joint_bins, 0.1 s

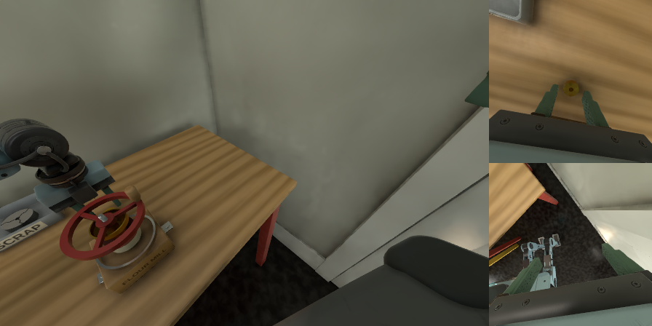R joints 56 131 11 111 -39 104 -156, 299 -399 344, 0 0 -100, 0 -100 0, 110. L joints 131 41 -99 92 -85 85 80, 567 228 36, 0 -1 -100, 49 -87 0, 44. Torso joints 303. Base. Camera 223 -30 409, 69 -26 -68, -35 -93 0

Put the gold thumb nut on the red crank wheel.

128 128 128 128 128 128 128 255 126 128 127 128 127 126 128 103 128 128 128 128
